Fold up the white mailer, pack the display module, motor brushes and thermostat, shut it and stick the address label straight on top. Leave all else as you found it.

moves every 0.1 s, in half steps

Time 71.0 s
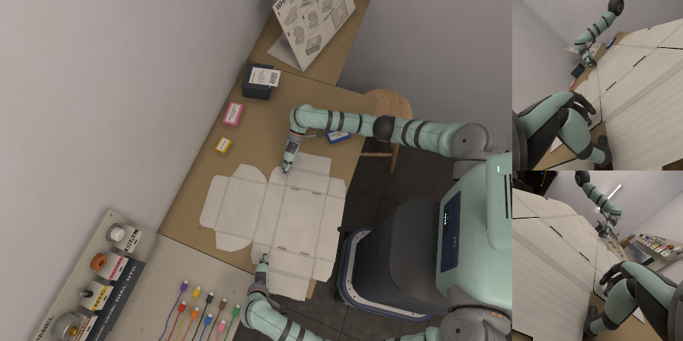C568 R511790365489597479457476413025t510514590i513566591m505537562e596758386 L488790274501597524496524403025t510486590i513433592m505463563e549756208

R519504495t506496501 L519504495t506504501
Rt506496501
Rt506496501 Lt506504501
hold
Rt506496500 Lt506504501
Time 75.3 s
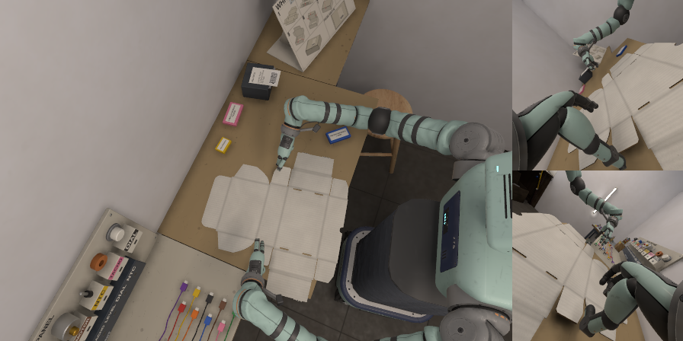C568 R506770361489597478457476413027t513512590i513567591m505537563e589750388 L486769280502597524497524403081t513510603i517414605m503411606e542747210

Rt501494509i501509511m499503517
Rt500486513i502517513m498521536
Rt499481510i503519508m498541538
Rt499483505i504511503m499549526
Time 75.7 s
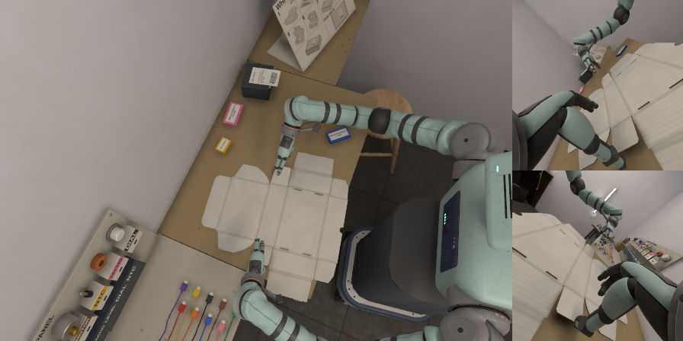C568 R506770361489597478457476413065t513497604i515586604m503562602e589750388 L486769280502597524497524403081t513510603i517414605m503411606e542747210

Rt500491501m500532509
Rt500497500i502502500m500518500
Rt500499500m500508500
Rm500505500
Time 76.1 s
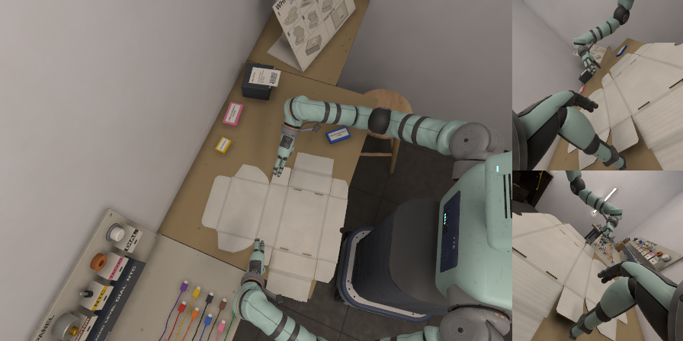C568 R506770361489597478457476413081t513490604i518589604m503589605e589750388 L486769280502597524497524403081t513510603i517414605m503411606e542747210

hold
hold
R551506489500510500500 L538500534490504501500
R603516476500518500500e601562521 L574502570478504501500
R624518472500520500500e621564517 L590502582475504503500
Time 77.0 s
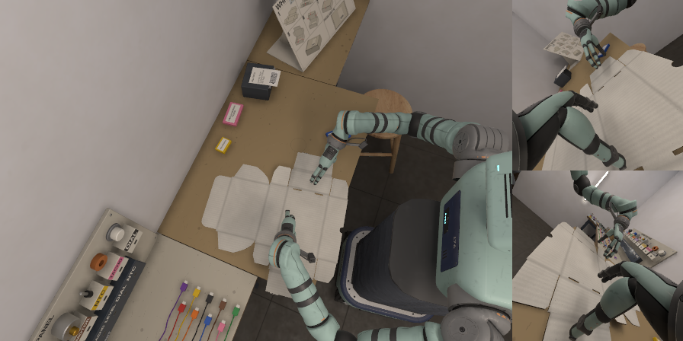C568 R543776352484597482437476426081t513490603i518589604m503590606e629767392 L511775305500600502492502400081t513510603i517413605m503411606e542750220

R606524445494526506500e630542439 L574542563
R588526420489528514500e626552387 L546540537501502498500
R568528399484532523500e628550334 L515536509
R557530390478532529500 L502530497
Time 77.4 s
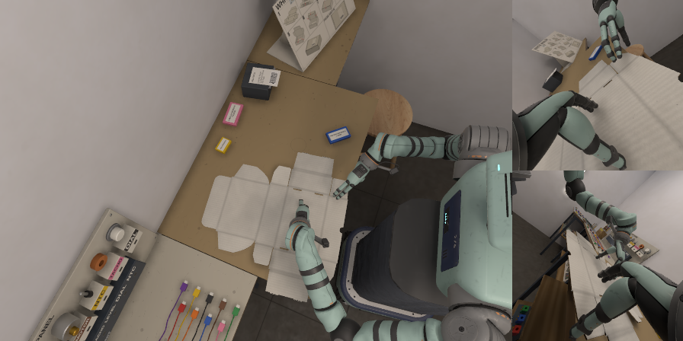C568 R562783336469593479426462444081t513490603i518589604m503590606e658778368 L521784314501600502492502400081t513510603i517413605m503411606e546756225

R551532393475532534500e640474341 L500522496
R546536404482534529500e620446390 L501516498
R543540416488532523500e587446433 L502512501
R524554444487518525500e538474523 L500514500
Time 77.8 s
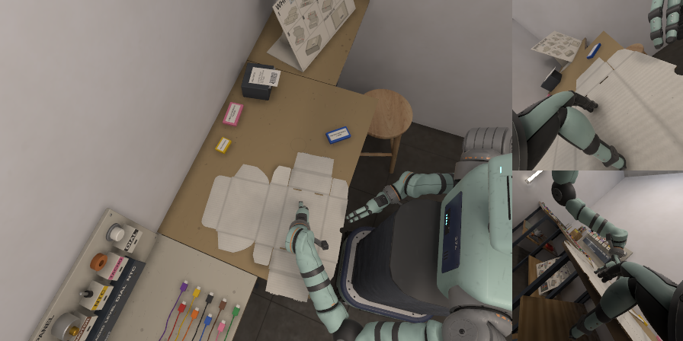C568 R570789317447581477426442467081t513490603i518589604m503590606e684769341 L521787314501600503492503400081t513511603i517413605m503411605e547758226

R505564480488506528500 L500516500
R498544503492502516500 L499518502m501500500
R498516508497500505500
R498500503 Lt500497501m501498501
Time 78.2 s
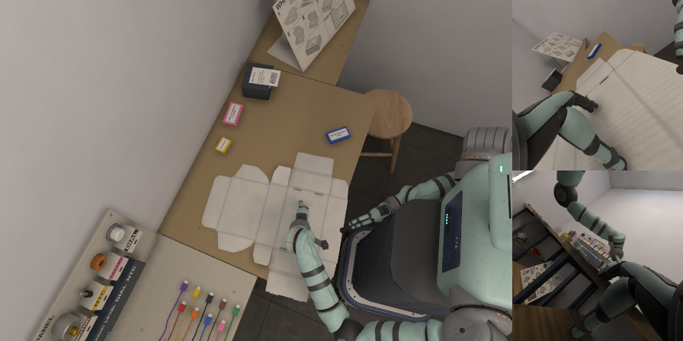C568 R572800312434571476434429475081t513490603i518589604m503590605e682769355 L521787314500600504492504400081t513513602i517412605m503412604e548758226

hold
Lt500496501m501497502
Lt500496501m501497502
R496498502 Lt500496501
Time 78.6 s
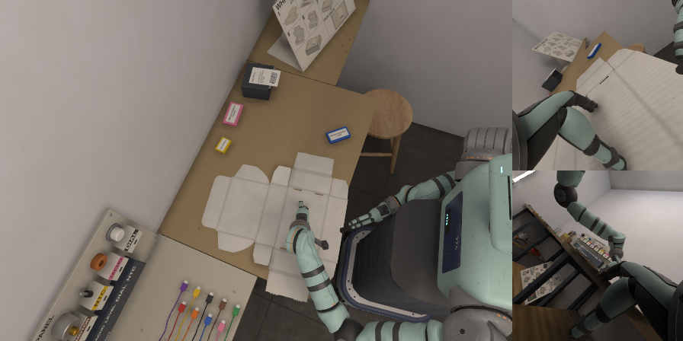C568 R572799312434571475434429475081t513490603i518589604m503590606e682769355 L521787314500600504492504400081t513512602i517412605m503411605e548758226

R495498504 Lt500496501
R495498504 Lt500496501m501497501
Lt500495501
Lm501497501
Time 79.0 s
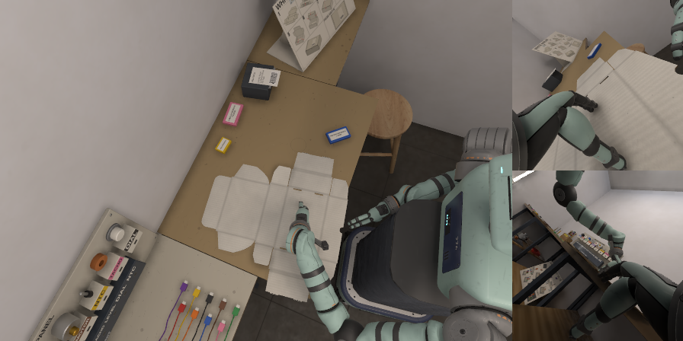C568 R572799312434571475434429475081t513490603i518589604m503590606e682770356 L521787314500600504492504400081t513511603i517412605m504410605e548758225

hold
Lt500495501m501497501
Lt500495501
hold
Lt499495500
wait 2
Lt499495501
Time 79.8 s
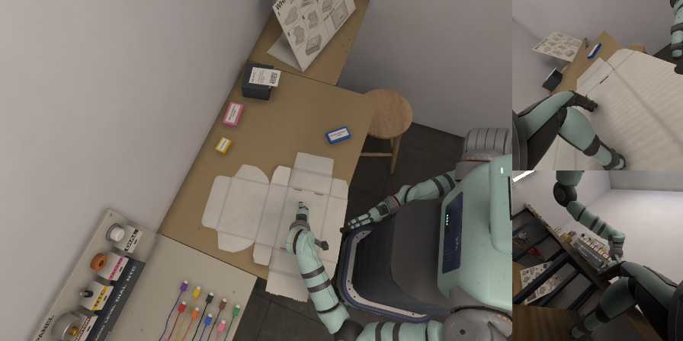C568 R572799312434571475434429475081t513490603i518589604m503590605e682770356 L521787314500600504492504400081t513511602i517412605m504410606e547758225

Lt499495501
Lm500498500
hold
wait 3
Re504500486
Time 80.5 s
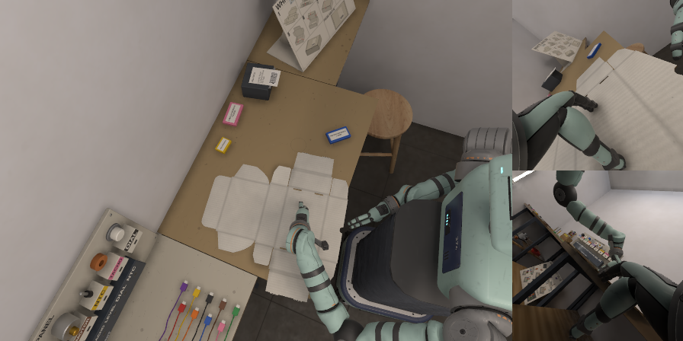C568 R572799312434571475434429475081t513490603i518589604m503590606e682770356 L521787314500600503492503400081t513511602i517412605m503410605e547758226

Re507498476
Re508498467
Re512496444
Re515494409
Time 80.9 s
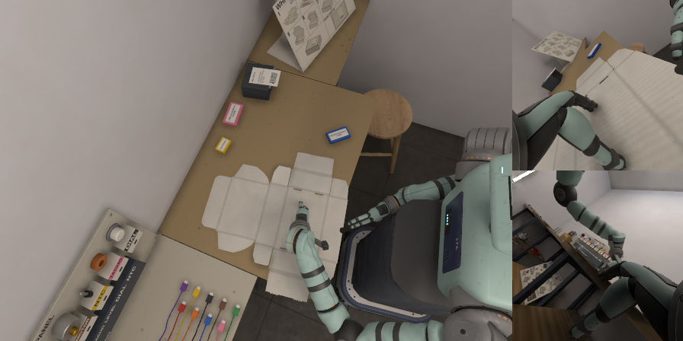C568 R572799312434571475434429475081t513490603i518589604m503590606e684769348 L521787314500600503492503400081t513511602i517412605m503410605e547758226

Re510488382
Re498482368
Re487480382
hold
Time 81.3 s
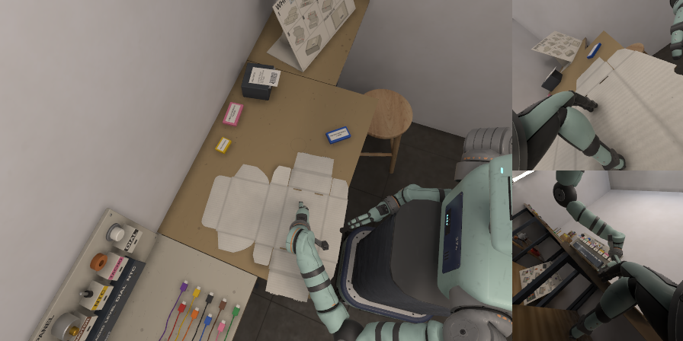C568 R572799312434571475434429475081t513490603i518589604m503590606e684766322 L521787314500600503492503400081t513510602i517412605m503410605e547758226

hold
hold
hold
hold
hold
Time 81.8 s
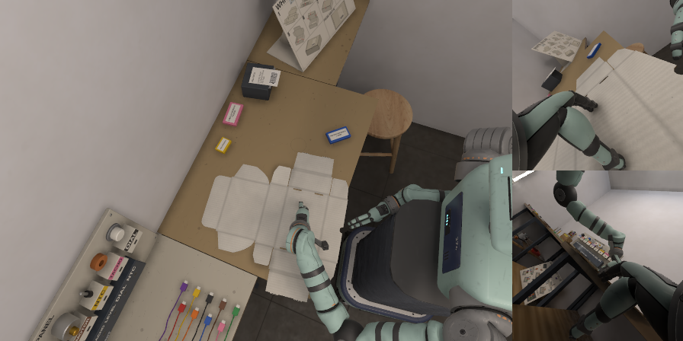C568 R572799312434571475434429475081t513490603i518589604m503590605e683766320 L521787314500600503492503400081t513510602i517412605m503410605e547758226

Re505504522
Re513514575 Lm501498501
R499498502e511518617
Re500516628
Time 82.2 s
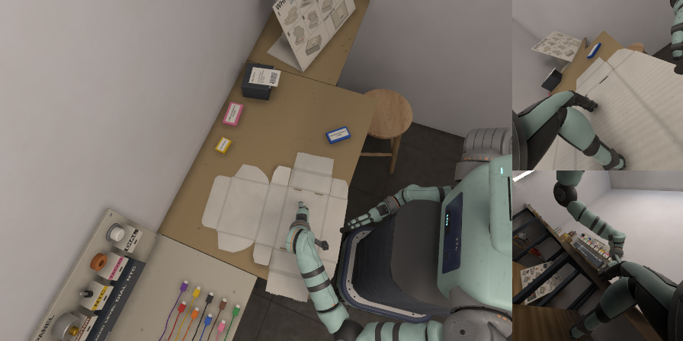C568 R572799312434571476434430475081t513490603i518589604m503590606e685768334 L521787313500600503492503400081t513510602i517412605m503410605e547758226

Re488510612
Re485506582
Re488504551 Lm501498500
hold
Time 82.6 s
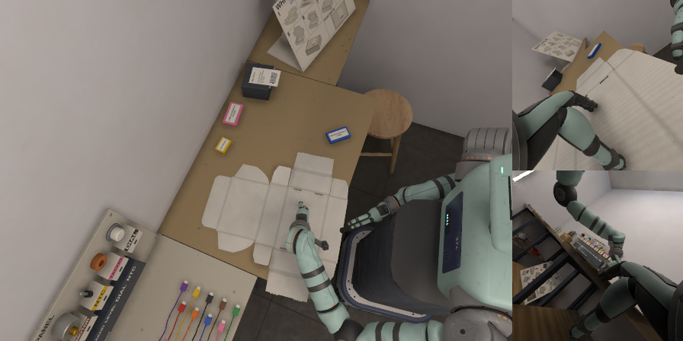C568 R572799312434571476434430475081t513490603i518589604m503590606e683770353 L521787314500600503492503400081t513510602i517412605m504410605e547758225

Re494500517
hold
Lm501499501
hold
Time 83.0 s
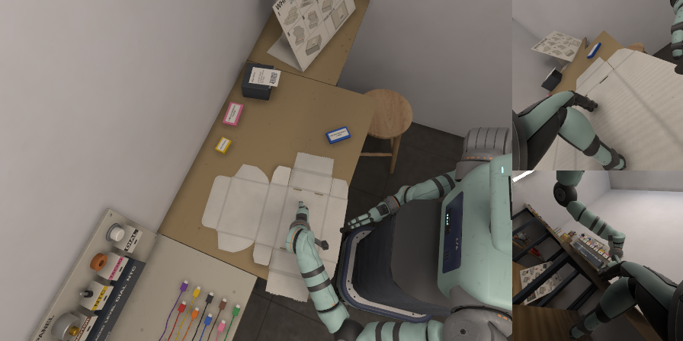C568 R572799312434571475434429475081t513490603i518589604m503590606e682769355 L521787314500600503492503400081t513511602i517412605m504410605e547758226

Re497502510
hold
R498500503
R489512507 Lm500499501
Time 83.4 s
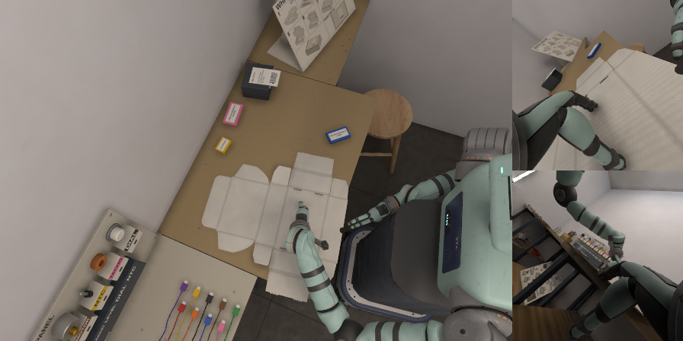C568 R571799312434571475434429475081t513490603i518589604m503590606e681770356 L521787314500600503492503400081t513511602i517412605m504410605e547758226

R476524509
R468520511500500496500e470518507
R467504513503500490500e473516502
R478482510504502489500e486508496
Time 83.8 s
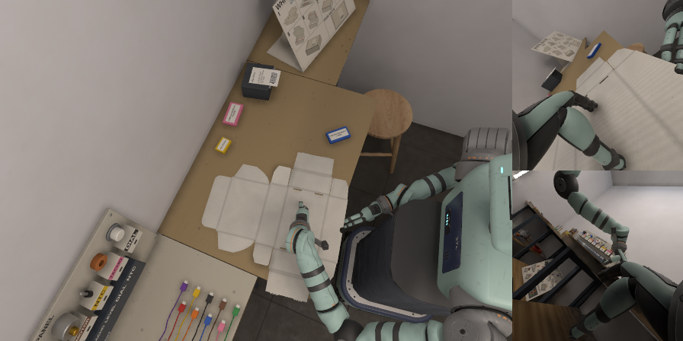C568 R566803314436573476432432474081t513490603i518589604m504589606e675773358 L521787314500600503492503400081t513511602i517412605m503410605e547758226

R492462505503502488500e501502491
R491444504505500484500e498506485
R482428506506500478500m499504499
R470426510508500472500m499506498
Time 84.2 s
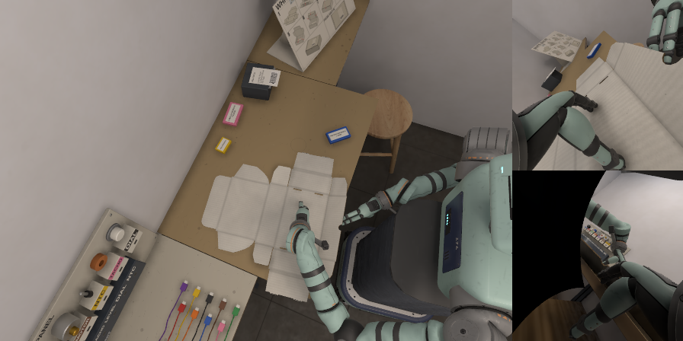C568 R564795315443580479425440472081t513490603i518589604m504585607e674775355 L522787314500600503492503400081t512511602i517412605m503410605e547758226

R460432513509500470500m499507498
R452444513510498468500m499507498e385542496
R450456514512498465500m499507498e359534520 Lm501499501
R449468516513500466500m499508497e355520527
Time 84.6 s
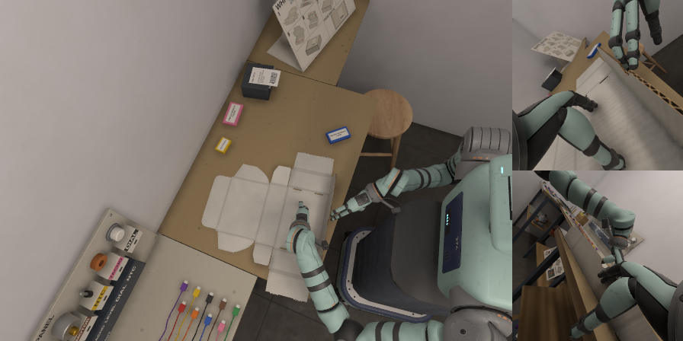C568 R555782318466593487413464467081t513490603i518589604m504587606e650783354 L521787314500600503492503400081t513510602i517412605m503410605e547758226

R450478514511500469500m499508497e364506523
R452492511509500473500m498509498e385496524
R456502511509500477500m498510498e407488526
R472504509507500485500m497510499e442488519 Lm501499502
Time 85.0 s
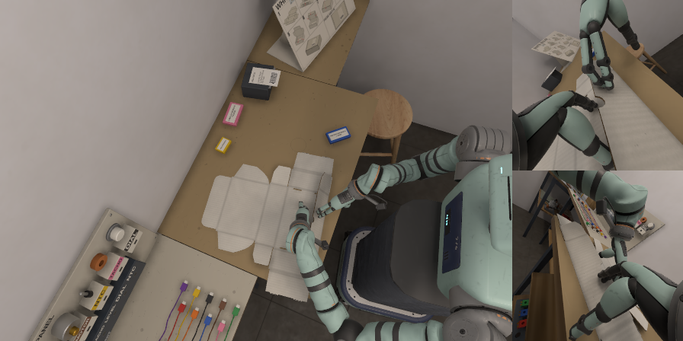C568 R546780321485599495407485466081t513490603i518589604m504588605e626782360 L521787314500600503492503400081t513510602i517412605m503410605e547758226

R490500505502498492500m497509499
R511494504501488498500
R528486503499476502500m496510499
R542486504498466499500
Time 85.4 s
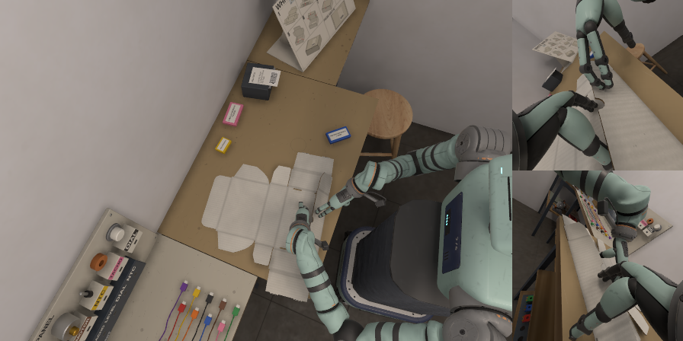C568 R548778321487599495410487458081t513490603i518589604m502594605e624781364 L521787314500600504492504400081t513510602i517412605m504410606e547758225

R550494507501462494500m499504499 Lm501500500
R544504512502468492500m500500499
R532512517502476492500m501498500
R525514517504478493500m501496501 L502518501
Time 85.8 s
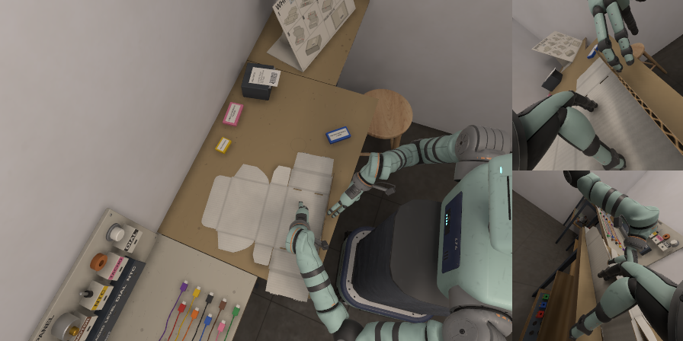C568 R557779324492600495421491439081t513490603i518589604m502596604e628778373 L521787314500600503492503400081t513510602i517412605m504410605e547758226

R522512518504480493500m501496501
R522510537511478497500m501496501e518482536
R522506565521474503500m501496501e528476547
R522502579524474507500e534470553
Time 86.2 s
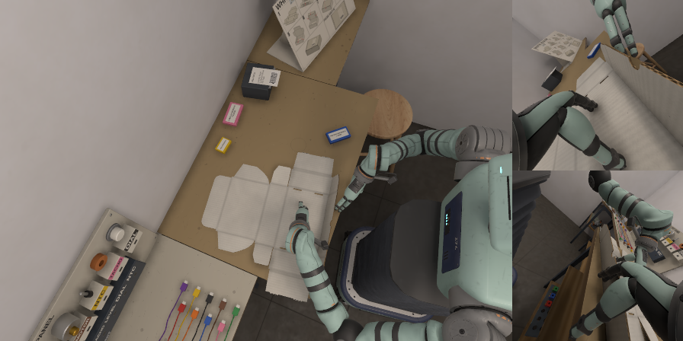C568 R561781333493600503433498426081t513490603i518589604m503592605e632774381 L521787314500600503492503400081t513510602i517412605m504410605e547758226

R522502579524474507500e539470552
R521506573526476511500e544476536
R516508566526480515500e551486517
R513510557525484520500e555496498 Lm500500501
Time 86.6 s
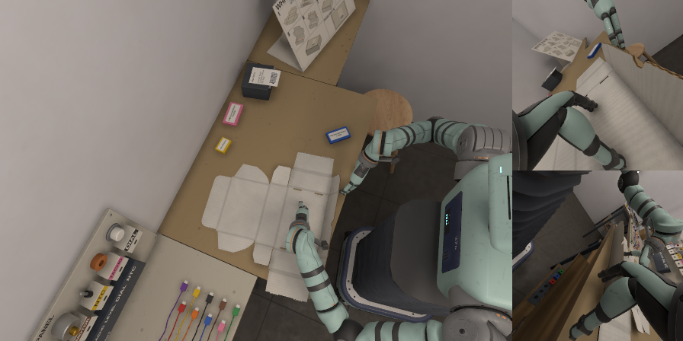C568 R565782349482597519447507415081t513490603i518589604m504590605e642769389 L521787314500600503492503400081t513511602i517412605m504410605e547758226

R509512547526488523500 Lt498494501
R506508529518494516500
R502502513
R500500504
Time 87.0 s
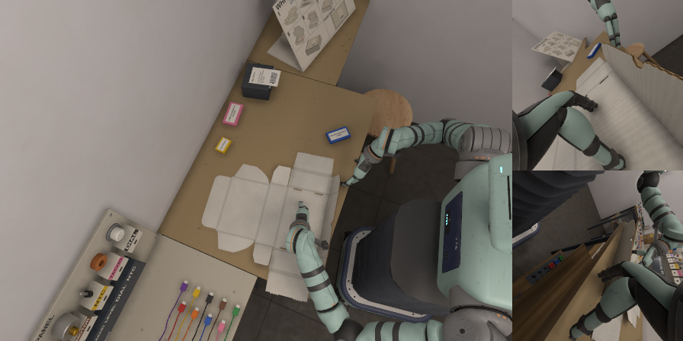C568 R566784356470591530451512414081t513490603i518589604m504590605e651770387 L521787314500600503492503400081t513511602i517412605m503410605e547758226

hold
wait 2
R498500499
hold
R500500500
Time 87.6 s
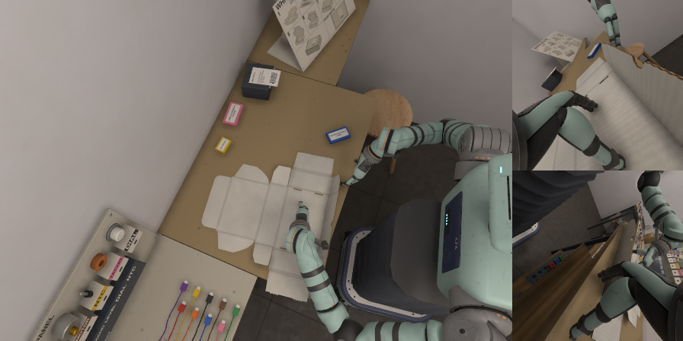C568 R566784356470591530451512414081t513490603i518589604m504590605e650770387 L521787314500600503492503400081t513511602i517412605m503410605e547758226

hold
hold
hold
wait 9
R482500506
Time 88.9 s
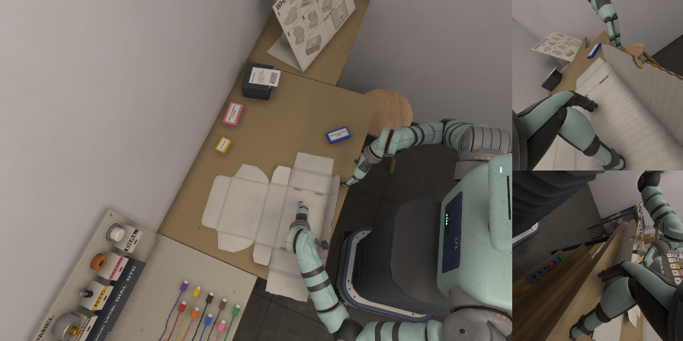C568 R566784356470591530451512414081t513490603i518589604m504590605e651770387 L521787314500600503492503400081t513511602i517412605m503410605e547758226

R465500512500498500500
R456500515498496496500
R453498516495494490500e441490520
R443490513491492483500e419482526
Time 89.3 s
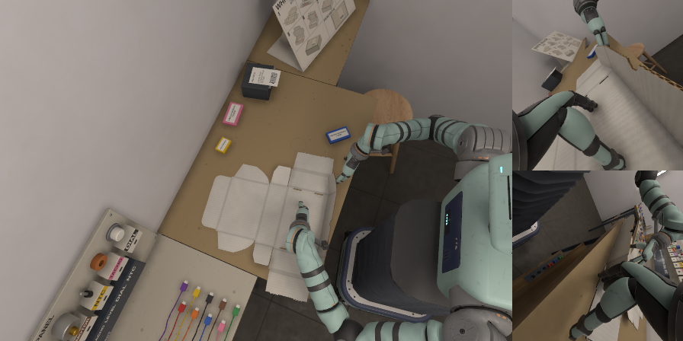C568 R558785359473592527454512412081t513490603i518589604m504590605e641769390 L521787314500600503492503400081t513511602i517412605m503410605e547758226

R434484505491490480500e401474529
R432482489489488479500
R437482473489488479500 Lt499494501
R448486462491484480500m499500499
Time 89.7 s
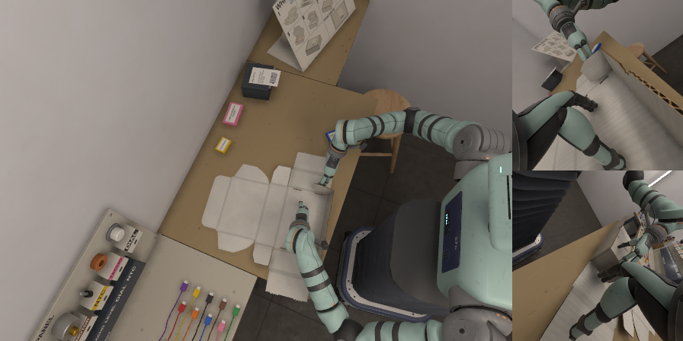C568 R543781355487598518465512407081t513490603i518589604m504589606e618762395 L521787314500600503492503400081t513511602i517412605m504410605e547758225

R461492453494480482500m499500499
R474498450495474485500e432488480
R485502451497470486500m499501500e444492476
R495506457497472489500
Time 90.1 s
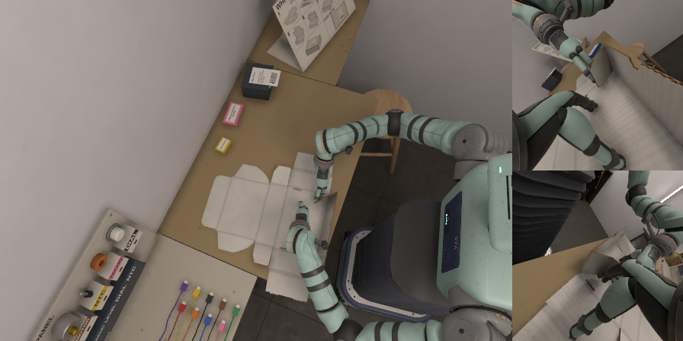C568 R538781344496599513486513402081t513490603i517588605m503589605e603759391 L521787314500600503492503400081t513511602i517412605m504410605e547758225

R504506463497474489500 Lm500500502
R512504472498480492500m501500501
R515500479499486495500m501500500
R512498488
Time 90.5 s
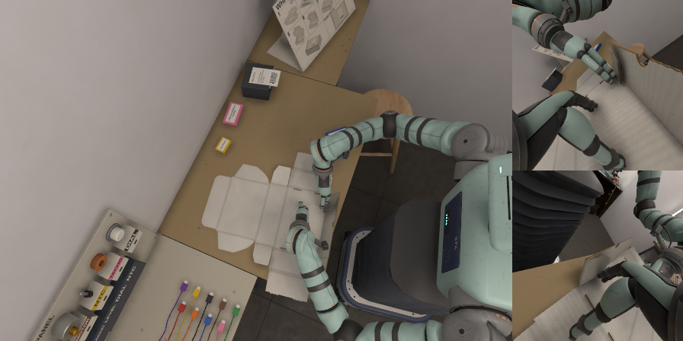C568 R540782338500599512500512401081t513490603i517588605m503590605e598757389 L521787314500600504492504400081t513510602i517412605m504410606e547758225

R503498499
R495496516501508503500i501502499
R490492529500518507500
R488490535501522510500 L502518501496500500500m500501500
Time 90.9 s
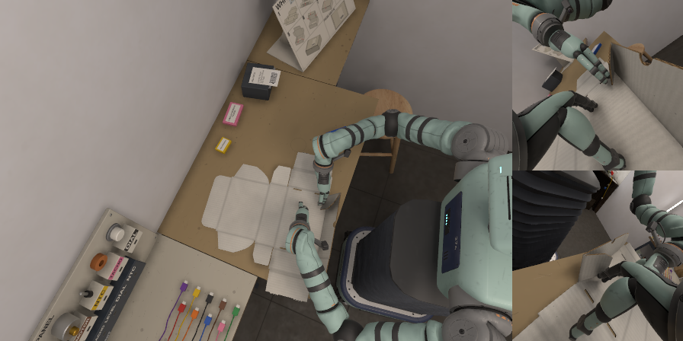C568 R539781341498599512494512401081t513490603i517588605m504590605e600757390 L521787314500600504492504400081t513510602i517412605m504410606e548758225

R490492536501522510500i501503499
R501488538501522510500e529506513
R512484542502522508500e538506518
R517482545502522508500i500501500e541502520
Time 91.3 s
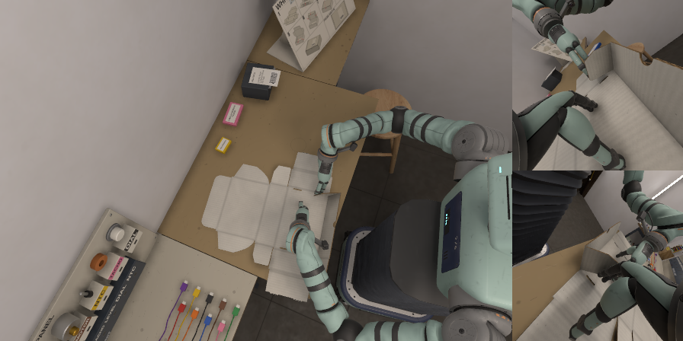C568 R540778350493599514474512404081t513490603i518590604m504590605e607758394 L521787314500600503492503400081t513510602i517412605m504410605e547758225

R516484540502520508500
R511490525501512505500
Lm500501502
hold
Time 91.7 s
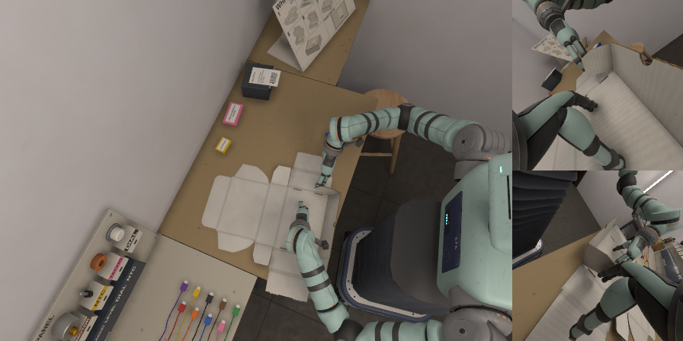C568 R542777355490598516466512407081t513490603i518590604m504590605e612758396 L521787314500600503492503400081t513510602i517412605m503410605e547758225

hold
hold
hold
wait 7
R496486530489506496500t500503501i500493501m500496500
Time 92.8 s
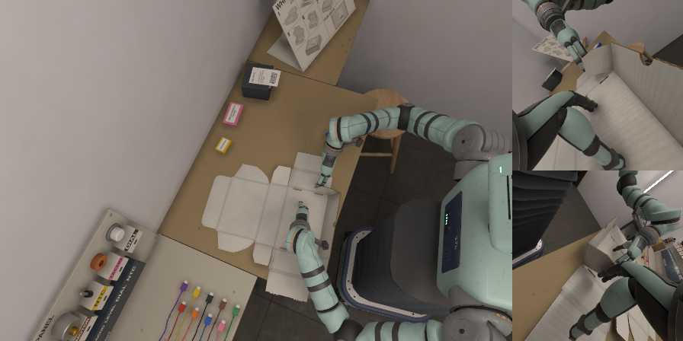C568 R541777355491598515466511406081t513490603i518589604m504590605e612758396 L521787314500600503492503400081t513510602i517412605m504410605e547758225

R489474557477510491500t500508501i500488501m500491500
R477472561472512492500t500511501i500485501m500487500 Lm500501501
R465476551470512496500t500512500i500487500m500488500 Lt499495501
R441484528471510501500t499511500i500488500m500488500e464502483
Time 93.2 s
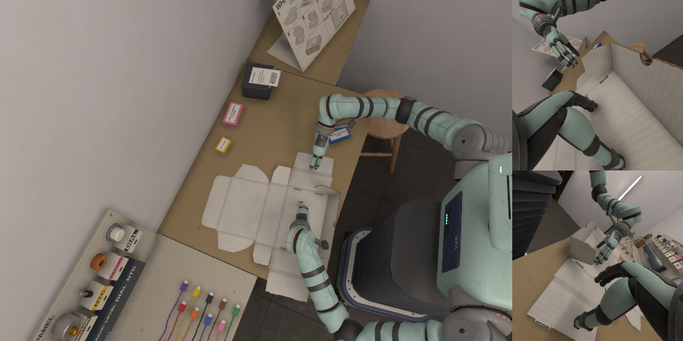C568 R535771366496600494458493409060t513502605i518573605m504576605e612754400 L521787314500600503492503400081t513510602i517412605m504410605e547758225

R420492505474508508500t499511500i500495500m500488500e445512464
R413500494479508511500t500506500i500495500m500495500e440512457
R416508492481508512500t500505500m500495500
R429522494484508511500t500504500
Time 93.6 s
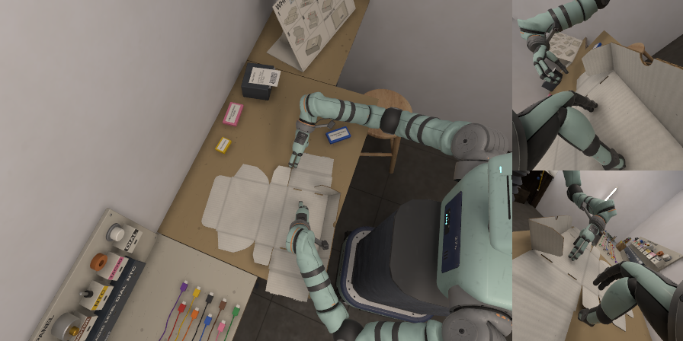C568 R517772365489597477455474415044t513510605i518567605m504568605e600756392 L521787314500600503492503400081t513510602i517412605m504411605e547758225

R441536497487510511500i500498500m500498500
R447544499487512511500t501513498i500492499m500495499
R454546498488512509500t500501500i500499500m500499500 Lm499500501
R470540496494506506500i500501500
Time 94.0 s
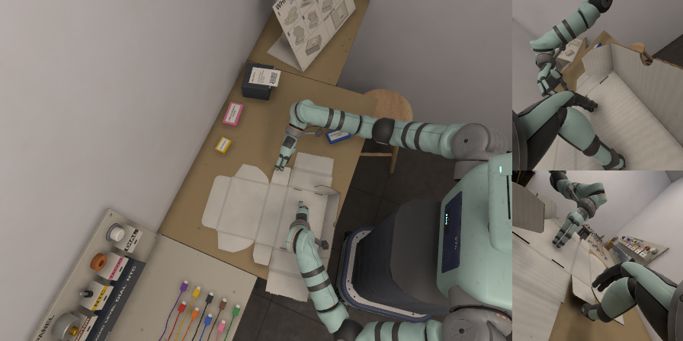C568 R506781364481593468450463422034t513517604i518562605m504564605e594759383 L521787314500600503492503400081t513510602i517412605m504411605e548758225

R487534490498502503500
R492520474
R490504462
R489484463
